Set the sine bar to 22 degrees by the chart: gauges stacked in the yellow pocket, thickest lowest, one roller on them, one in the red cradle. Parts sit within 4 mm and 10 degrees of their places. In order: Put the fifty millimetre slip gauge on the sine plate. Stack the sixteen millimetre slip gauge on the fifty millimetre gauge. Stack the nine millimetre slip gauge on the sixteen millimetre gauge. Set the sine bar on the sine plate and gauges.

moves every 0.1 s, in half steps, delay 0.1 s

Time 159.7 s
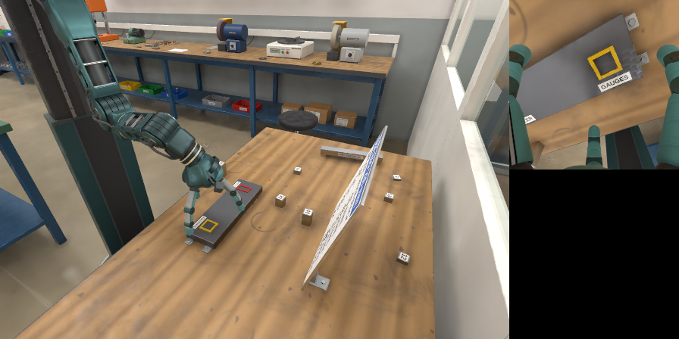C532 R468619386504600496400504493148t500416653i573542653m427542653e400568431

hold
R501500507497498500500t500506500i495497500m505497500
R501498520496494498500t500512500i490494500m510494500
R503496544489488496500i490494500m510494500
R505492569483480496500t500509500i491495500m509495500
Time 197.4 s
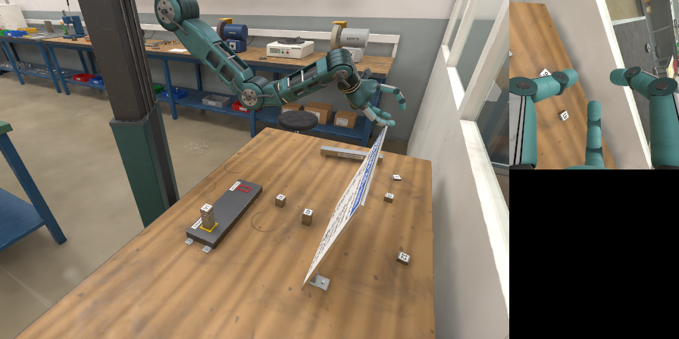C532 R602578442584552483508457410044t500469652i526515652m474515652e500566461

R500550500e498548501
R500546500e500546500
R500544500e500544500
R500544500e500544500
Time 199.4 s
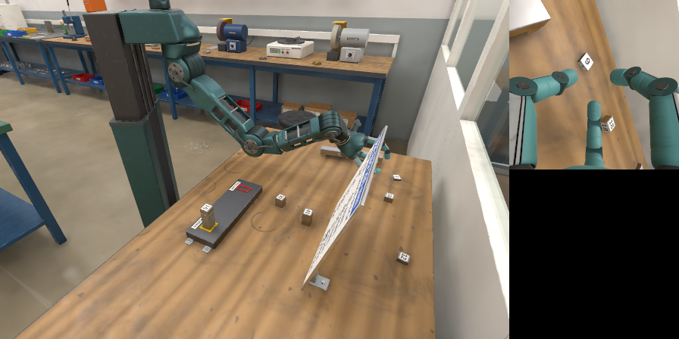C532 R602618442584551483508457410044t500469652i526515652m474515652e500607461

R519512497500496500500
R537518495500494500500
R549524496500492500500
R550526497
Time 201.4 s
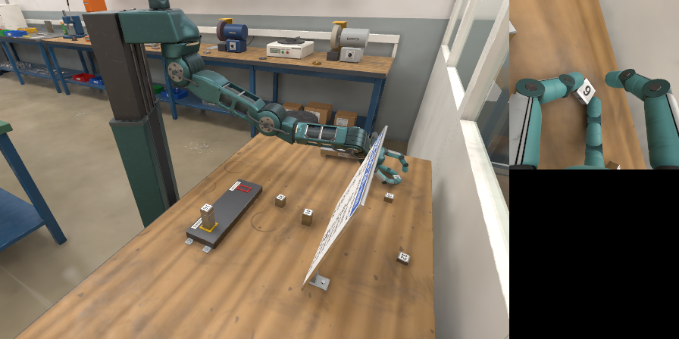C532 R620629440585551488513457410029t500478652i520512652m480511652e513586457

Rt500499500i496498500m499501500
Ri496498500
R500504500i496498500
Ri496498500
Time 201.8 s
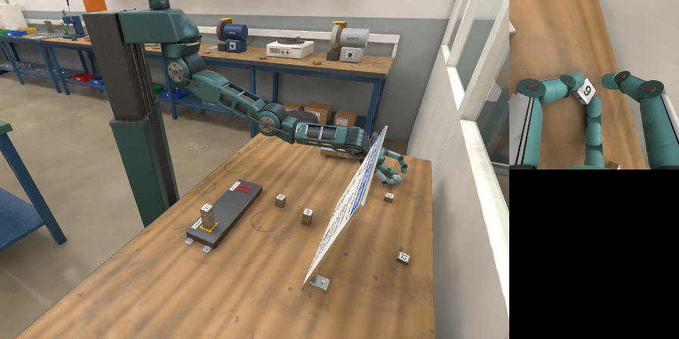C532 R620629440585551488513457411025t500478652i516509652m481511652e513586457

Ri496497500
Ri496497500
Ri496497500
Ri495497500
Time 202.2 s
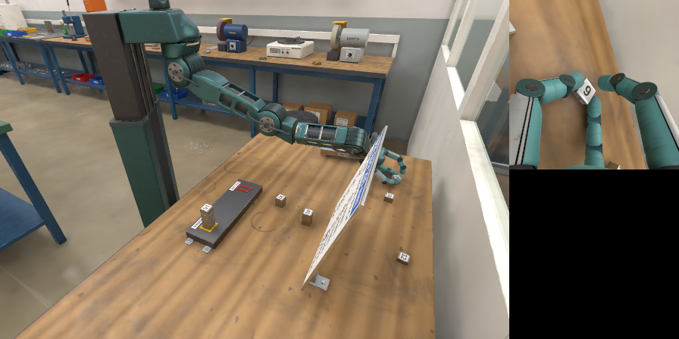C532 R620629440585551488513457411022t500478652i512507653m480511652e513586457

Ri495497500
Ri495497500
Ri499499499
Rt500503499i496498497m504498499
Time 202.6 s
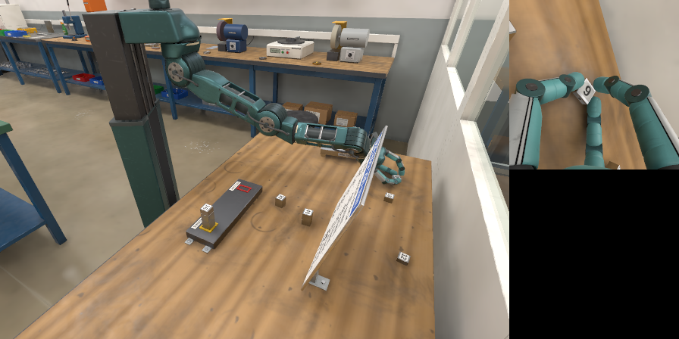C532 R620629440585551488513457411018t500478652i506504653m480511652e513586457

Rt500505499i495497496m506496498
hold
Ri496498498
Rt500504498m506497498
hold
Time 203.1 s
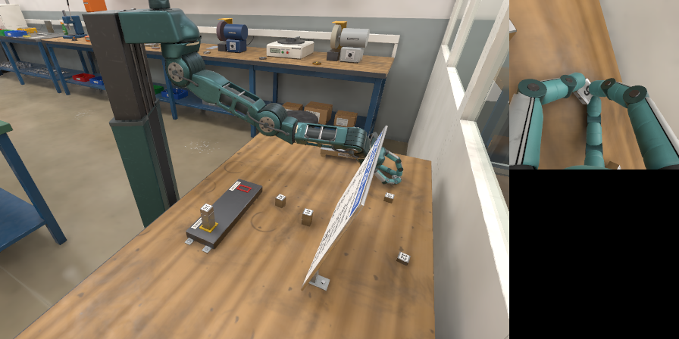C532 R620629440585551488513457411013t500479652i501501649m482511652e513586457

R500502500
R499496498
R499488498
R499480498t500503499i502501501m503498498
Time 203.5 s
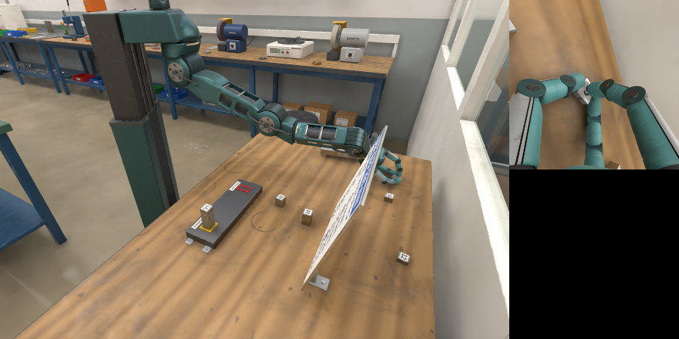C532 R620629440585552488513457410012t500479652i500500648m482511652e513586457

R500474500t500502500i503502502m503498499
R500460500
R500448500m503498499
R500452500t500503499
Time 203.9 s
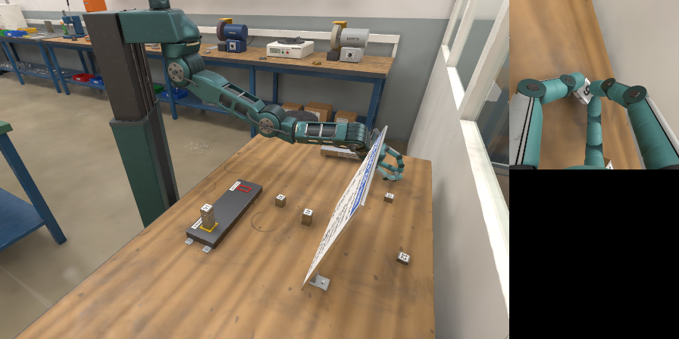C532 R620624440585552488513457410014t500478652i502501650m481511652e512587457

R500468500
R500484500
R500494500
hold
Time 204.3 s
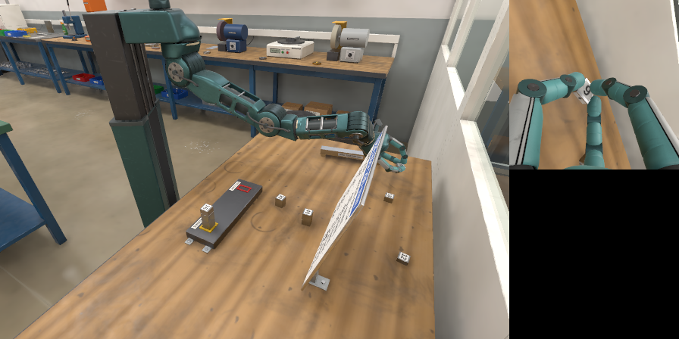C532 R620617440585552488513457410014t500478652i503502650m481511652e513586457

hold
R500496500
R500486500e498490501
R500472500e498474501
R500460500e498462501
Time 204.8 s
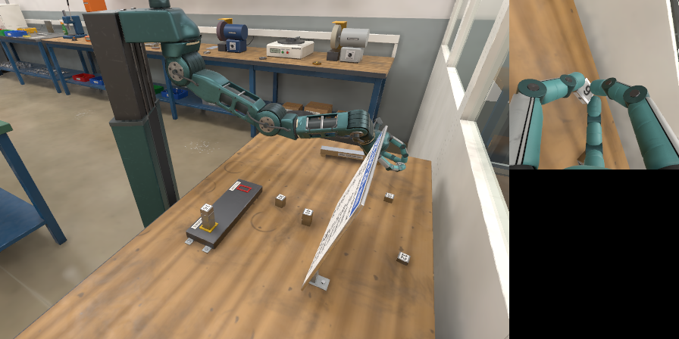C532 R620615440585551488513457410014t500478652i503502650m481511652e513585457

R500450500e500458500
R500454500e500462500
R500462500e498466501
R500468500e498466501
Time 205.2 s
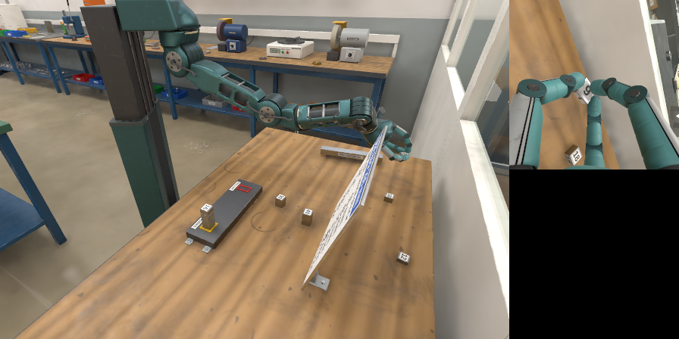C532 R620605440585551488513457410014t500478652i503502650m481511652e513577457

R500466500e498466501
R500464500e498466501
R498466501e498468501
R500466500e498466501
